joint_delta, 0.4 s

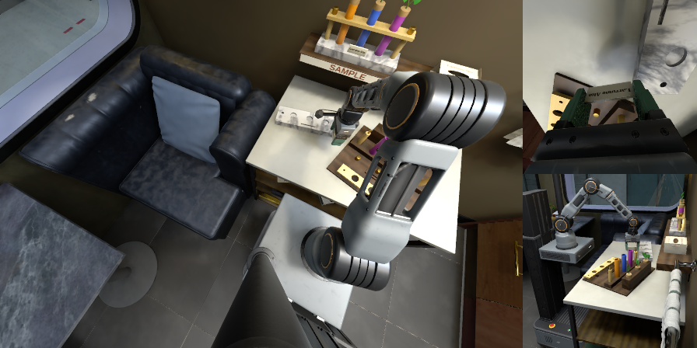R joints -15 36 101 -1 44 -97, 507 114 84, -3 -2 -100, 92 38 -3, 67. Torso joints 499. Base. Camera -10 193 701, 33 17 -93, 47 -88 0

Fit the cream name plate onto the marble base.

R451539430495530380496
